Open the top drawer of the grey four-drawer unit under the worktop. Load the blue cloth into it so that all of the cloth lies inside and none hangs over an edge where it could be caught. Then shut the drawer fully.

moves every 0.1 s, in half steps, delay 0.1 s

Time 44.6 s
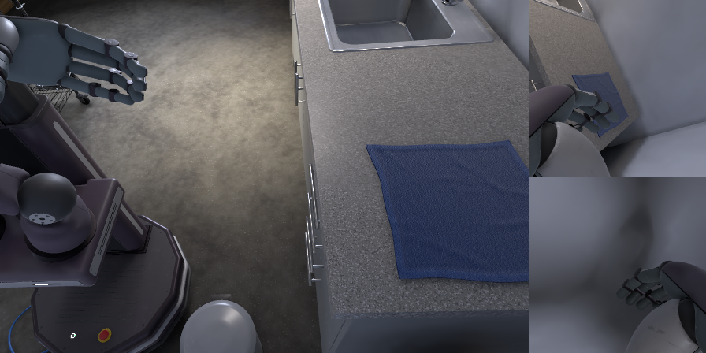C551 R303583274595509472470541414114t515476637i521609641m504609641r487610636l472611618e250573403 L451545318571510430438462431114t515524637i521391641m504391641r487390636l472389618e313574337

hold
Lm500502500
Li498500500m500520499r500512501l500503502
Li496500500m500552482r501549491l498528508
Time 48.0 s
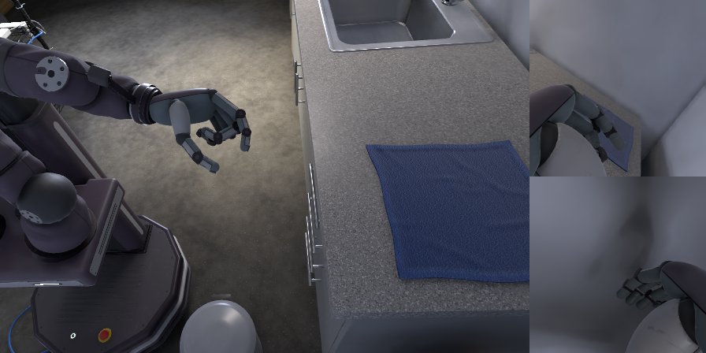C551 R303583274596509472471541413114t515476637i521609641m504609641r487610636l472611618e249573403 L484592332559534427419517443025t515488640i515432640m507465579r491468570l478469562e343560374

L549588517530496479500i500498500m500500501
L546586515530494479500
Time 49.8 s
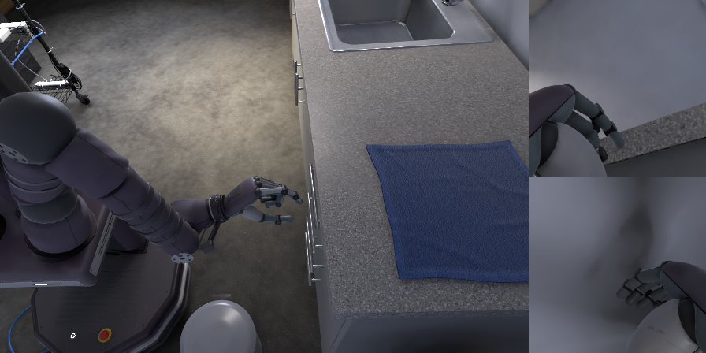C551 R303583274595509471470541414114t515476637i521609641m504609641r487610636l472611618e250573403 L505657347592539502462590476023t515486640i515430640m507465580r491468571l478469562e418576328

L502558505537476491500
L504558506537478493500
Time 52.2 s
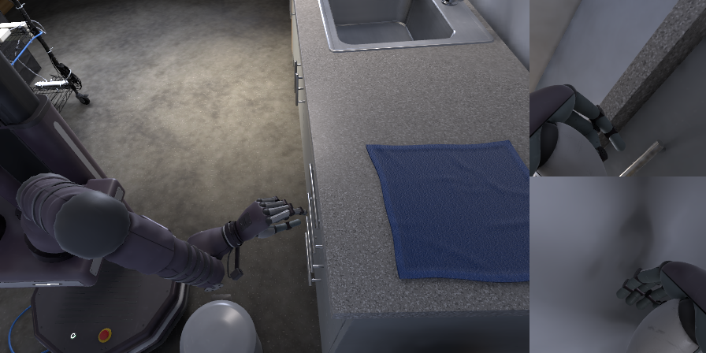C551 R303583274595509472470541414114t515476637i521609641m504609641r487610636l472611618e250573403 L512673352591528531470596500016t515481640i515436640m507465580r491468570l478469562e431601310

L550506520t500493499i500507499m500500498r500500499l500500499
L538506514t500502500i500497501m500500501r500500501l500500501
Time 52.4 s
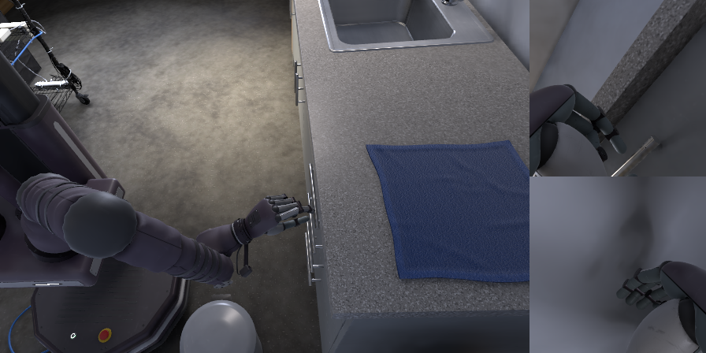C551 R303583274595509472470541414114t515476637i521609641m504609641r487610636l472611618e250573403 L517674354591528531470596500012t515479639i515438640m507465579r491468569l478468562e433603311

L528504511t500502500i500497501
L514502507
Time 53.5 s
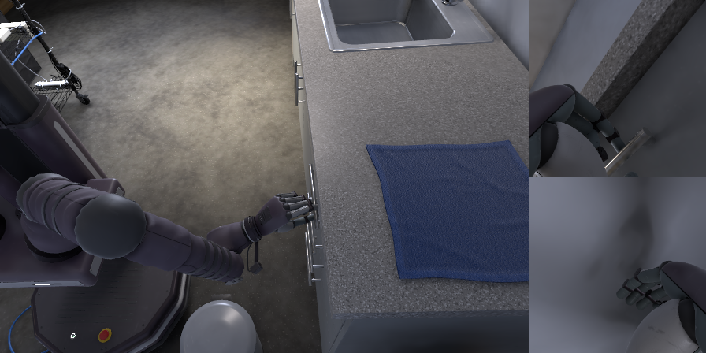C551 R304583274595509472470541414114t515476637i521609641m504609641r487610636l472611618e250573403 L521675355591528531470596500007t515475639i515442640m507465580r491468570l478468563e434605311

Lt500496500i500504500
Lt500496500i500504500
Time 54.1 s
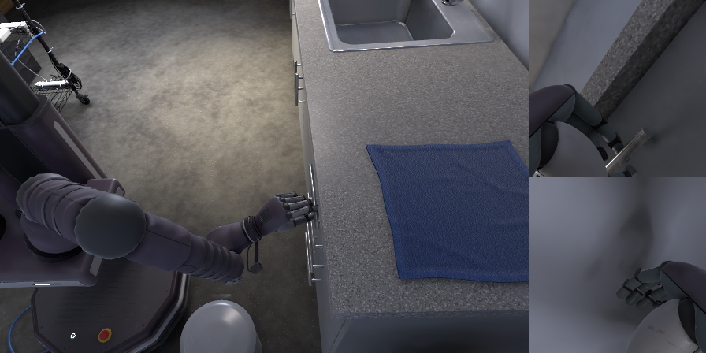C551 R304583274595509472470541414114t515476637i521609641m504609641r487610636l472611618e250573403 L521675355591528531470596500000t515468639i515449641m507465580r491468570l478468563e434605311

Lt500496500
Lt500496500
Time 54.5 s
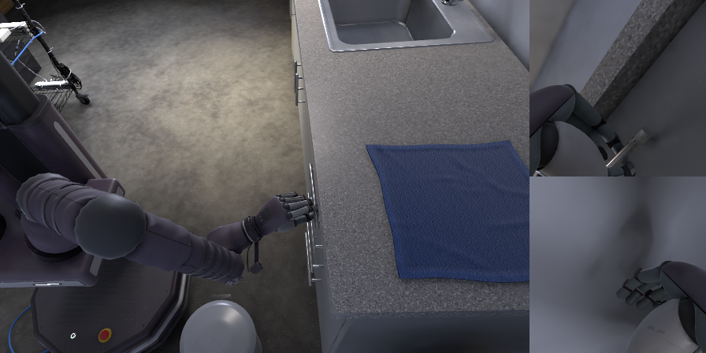C551 R304583274595509472470541414114t515476637i521609641m504609641r487610636l472611618e250573403 L521675355591528531470595500000t515464640i515448641m507465580r491468570l478468563e434605311

Lt501488495i503515493r500500496
Lt501488495i502514493m500500496r500500496l500499497
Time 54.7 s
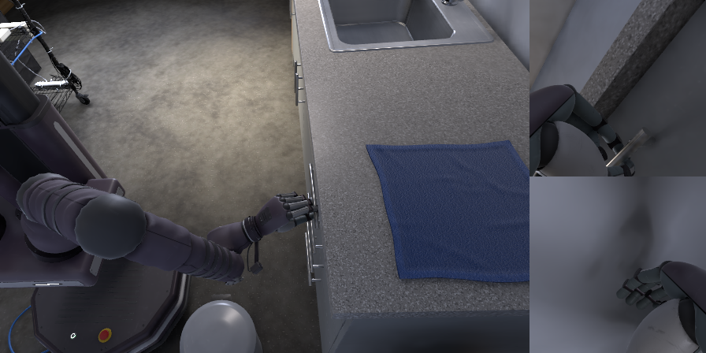C551 R304583274595509472470541414114t515476637i521609641m504609641r487610636l472611618e250573403 L521675356591528531470595500000t516462639i516451640m507465577r491467567l478468560e434605311

Lt501486494i501516492m500500496r500499496l500499497
L494496499t501483493i502519491m500500496r500499496l500499497
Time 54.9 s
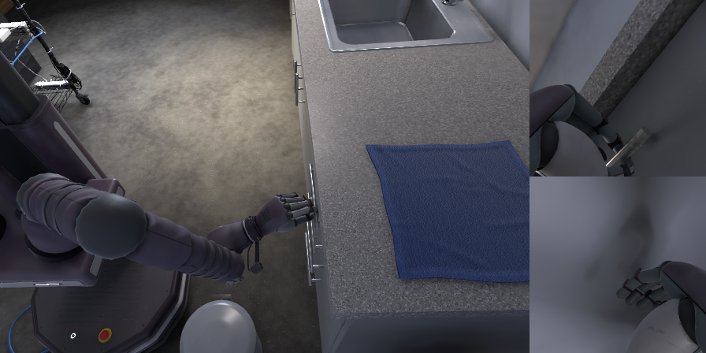C551 R304583274595509472470541414114t515476637i521609641m504609641r487610636l472611618e250573403 L521675355591528531470595500000t516462638i515452639m507465575r491467565l478467559e434605311

L487496500t502480492i504520489m500500496r500499497l500499497
L478496500501498498500t502479492i504521489m500500496r500499497l500499497
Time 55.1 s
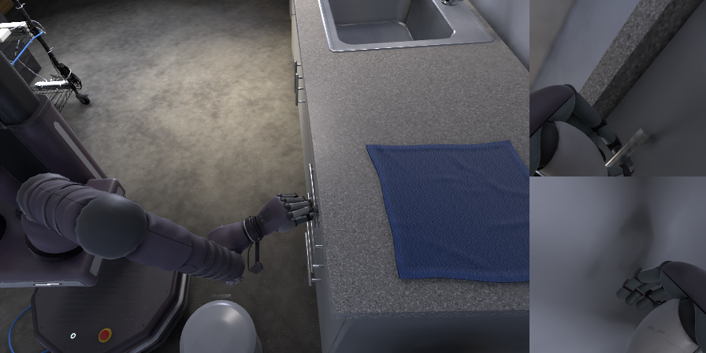C551 R304583274595509472470541414114t515476637i521609641m504609641r487610636l472611618e250573403 L521675355591528531470595500000t516461638i515452639m507464572r491467563l478467557e434605311

L462494500503496499500m500500496r500499497l500499497
L444494497502494501500i504522488m500500496r500499497l500499497
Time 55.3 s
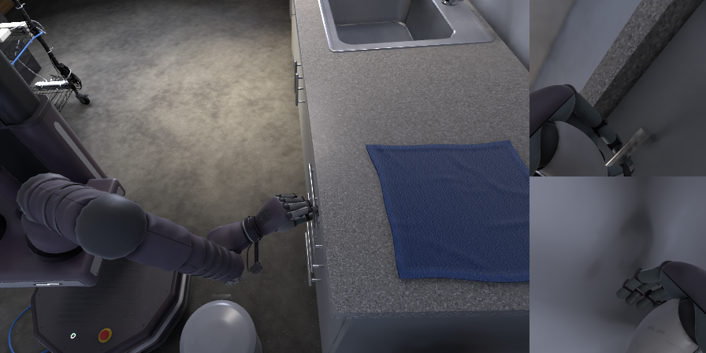C551 R304583274595509472470541414114t515476637i521609641m504609641r487610636l472611618e250574403 L520675356591528532470596500000t516460638i516451640m507464570r491466561l478466555e434605311

L419492497502490501500
R496500500 L404492496504488502500m500499498r500498498l499499498e478472494
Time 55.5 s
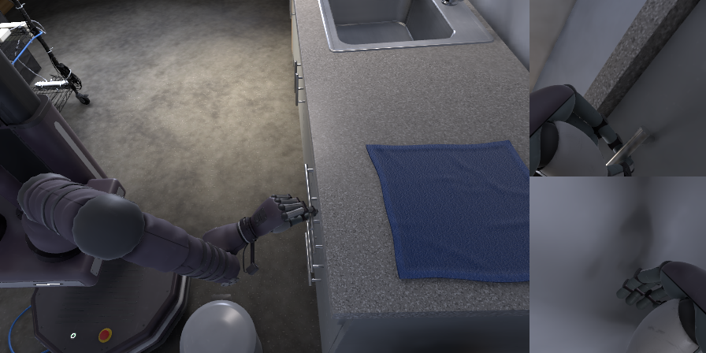C551 R304583274595509472470541414114t515476637i521609641m504609641r487610636l472611618e249574403 L514675355589529534470595500000t516460638i515453639m507464567r491465559l478466553e432603310

L396492494506484501500t502479491i504522488m500498498
L393494495506480501500
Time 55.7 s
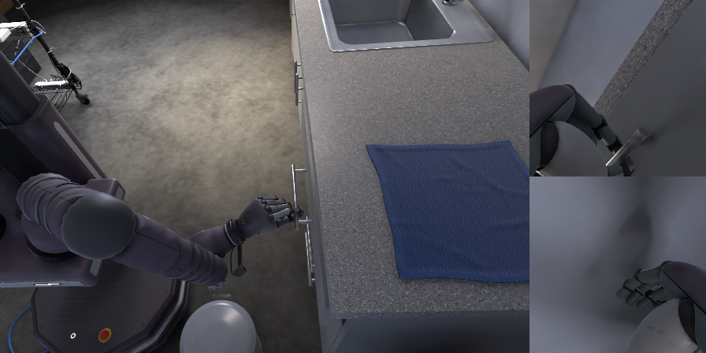C551 R303583274595509472470541414114t515476637i521609641m504609641r487610636l472611618e249574403 L505675355588529538469595500000t516461638i516454639m507463566r491464558l477465552e430601310

L388494493508476502500t502477490i504520489
L386494492507476503500t502478491i504521489
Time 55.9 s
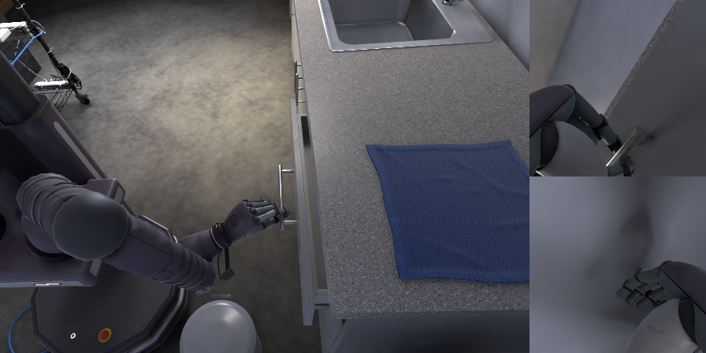C551 R304583274595509472470541414114t515476637i521609641m504609641r487610636l472611618e250574403 L496675355585528545468595500000t516461638i516454639m507463565r491463558l477465552e428599308

L386496492509474504500e461492457
L386496492510472503500e447504435
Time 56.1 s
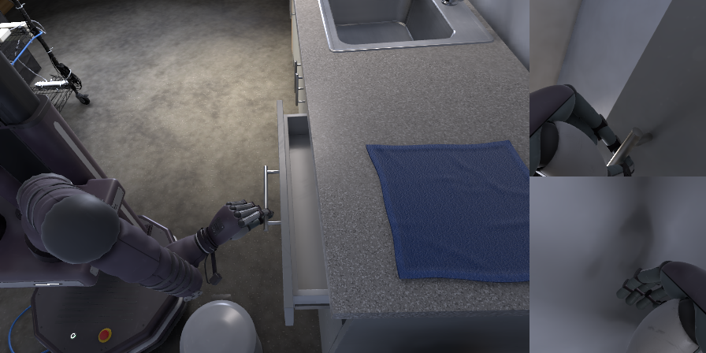C551 R304583274595509471470541414114t515476637i521609641m504609641r487610636l472611618e250573403 L486675355581528552467594500000t516461639i515455639m507463565r491463558l477465552e426598306

L386496492510470503500e434512421
L387496490510470503500i504521488e429512426
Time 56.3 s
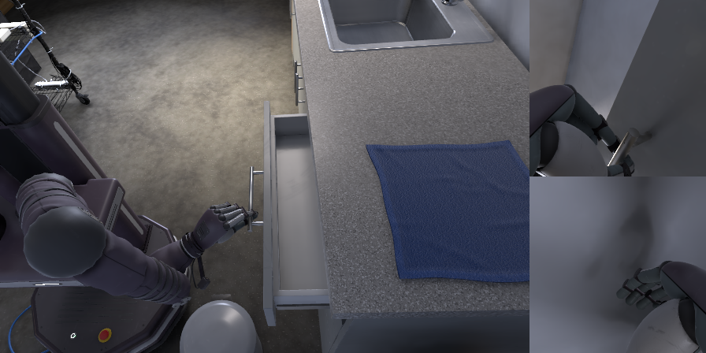C551 R304583274595509471470541414114t515476637i521609641m504609641r487610636l472611618e250574403 L476675355576527559466594500000t516461639i515455639m507463565r491463558l477465552e420599299

L393496491510470503500e435510437
L402498492510472503500e450508456
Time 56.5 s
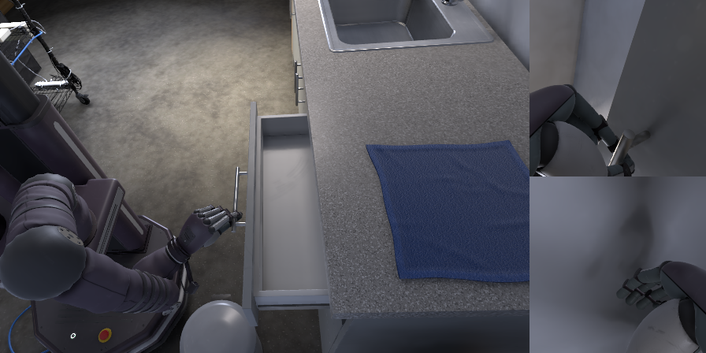C551 R304583274595509471470541414114t515476637i521609641m504609641r487610636l472611618e250574403 L466675355570526566465594500000t516461639i516455639m507463565r491463558l477465552e414600293

L419498494510476503500e457506464
L432498494508482502500e458506468
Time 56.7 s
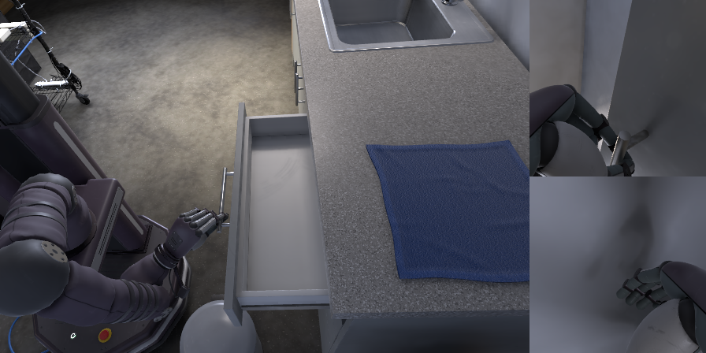C551 R304583274595509471470541414114t515476637i521609641m504609641r487610636l472611618e250573403 L459675355565525572465593500000t515461639i517456638m507463565r491463558l477465552e411601289

L451498496504486500500e467504475
L465496499503490499500t504477490
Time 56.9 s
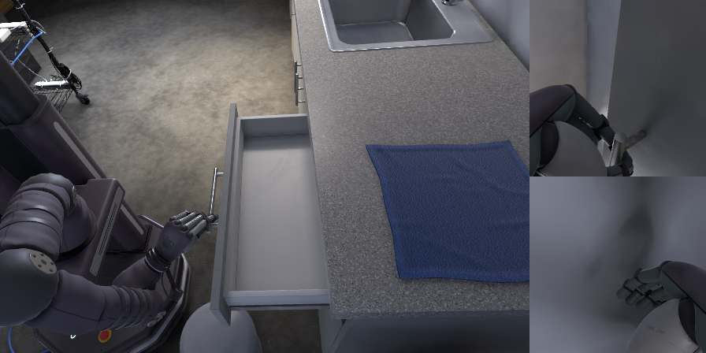C551 R304584274595509471470541414114t515476637i521609641m504609641r487610636l472611618e250574403 L454675354562523575464593500000t513462639i517457638m507463565r491463558l477465552e407602287

R497498501 L480496499502494501500
Lt504483494i501513494l500499500
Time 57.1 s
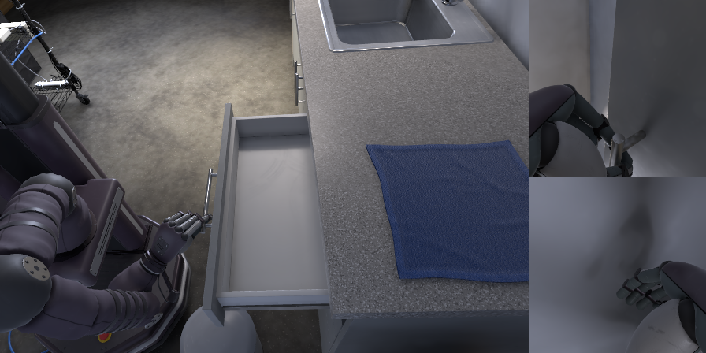C551 R304583274595509472470541414114t515476637i521609641m504609641r487610636l472611618e250573403 L452675354560523577464593500000t512463639i517457638m507463565r491463558l477465552e407602286

Lt505480493i502514493
Lt505477491i503517491
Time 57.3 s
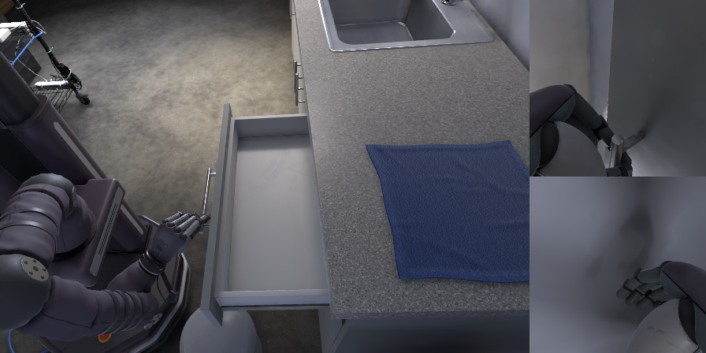C551 R303583274595509472470541414114t515476637i521609641m504609641r487610636l472611618e250573403 L452674354560523577464593500000t512464640i516456638m507463565r491463558l477464552e406602286

Lt506474489i504519489
Lt506481493i503514493m500501502r500502503l501502503
Lt504494498i500502499m500501505r500503507l501502505
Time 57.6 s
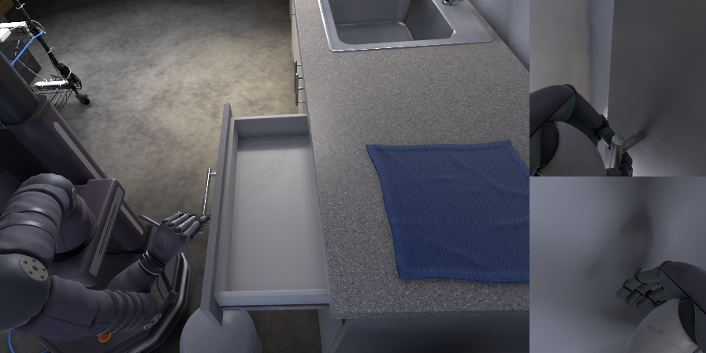C551 R304583274595509472470541414114t515476637i521609641m504609641r487610636l472611618e250573403 L452674354560523577464593500000t511464639i517457638m507463565r491464558l477464552e406602286

L497498501t503506500i499489502m500502510r500504508l500502505
Lt502518500i497478502m499501511r500501507l500501506
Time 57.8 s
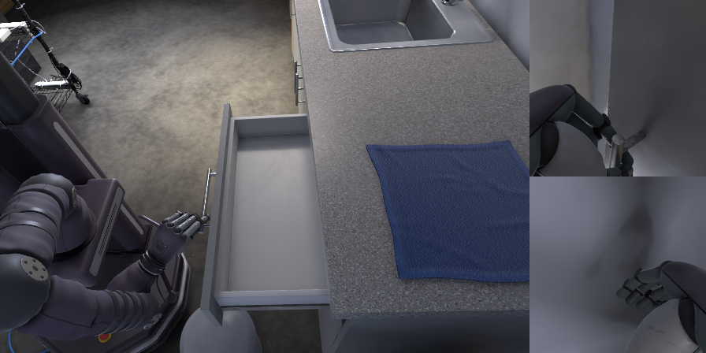C551 R303583274595509472470541414114t515476637i521609641m504609641r487610636l472611618e250573403 L451674354560523577464593500000t512465640i517456639m507464569r491466563l478466555e406602286

Lt502528500i498473502r500501505l500502505
Lt501525500i499475501l501502504
